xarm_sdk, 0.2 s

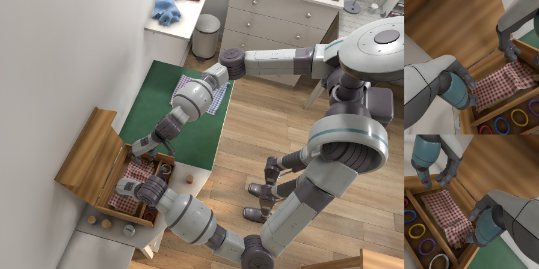R 745 287 143, 1 0 -100, 89 46 1, 32, tips 21 32 153, 30 84 155, 6 84 155. L 731 457 149, 1 0 -100, -100 0 -1, 20, tips 21 -38 154, 30 -78 154, 5 -79 155. Base. Camera 440 741 1328, 7 -49 -87, -95 -29 9
right.set_servo_cartesian([744.9, 287.2, 142.8, 179.7, 0.1, 117.3])
right.set_gripper_position(226)
right.move_thumb(21.3, 32.1, 152.8)
right.move_index(29.9, 84.0, 154.6)
right.move_middle(6.0, 84.2, 154.6)
left.set_servo_cartesian([730.8, 457.1, 148.8, -179.6, -0.1, -90.1])
left.set_gripper_position(145)
left.move_thumb(21.3, -37.6, 153.6)
left.move_index(29.9, -78.1, 154.3)
left.move_middle(5.4, -78.6, 154.7)
base.move(0.0, 0.0, 0.0)

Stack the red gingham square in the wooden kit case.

right.set_servo_cartesian([748.5, 291.4, 139.6, 179.2, -0.2, 126.1])
right.set_gripper_position(228)
right.move_thumb(21.5, 31.8, 152.8)
right.move_index(29.9, 84.1, 154.6)
right.move_middle(6.0, 84.3, 154.3)
left.set_servo_cartesian([730.6, 457.4, 149.2, -179.6, -0.1, -90.1])
left.set_gripper_position(144)
left.move_thumb(21.3, -37.7, 153.6)
left.move_index(29.8, -77.4, 154.3)
left.move_middle(5.3, -78.6, 154.8)
base.move(0.0, 0.1, 0.0)
